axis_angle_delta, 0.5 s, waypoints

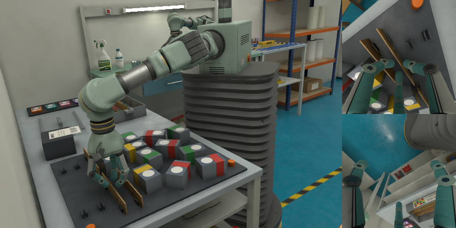R 384 -203 199, 0 0 -100, 10 100 0, 142, tips 0 -82 147, 71 41 147, -71 41 147. L 92 795 64, 0 0 -100, 51 86 0, 24, tips 0 20 146, 17 -10 147, -17 -10 146. Base. Camera -382 1279 478, 46 -82 -34, -88 -47 -8

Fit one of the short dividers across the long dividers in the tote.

left position: 0.0 0.0 -2.4; rotation: -0.64 0.48 -0.61 0.2; gripper: 1.4; thumb: 0.0 -0.4 0.0; index: -0.5 0.3 0.0; middle: 0.4 0.2 0.0
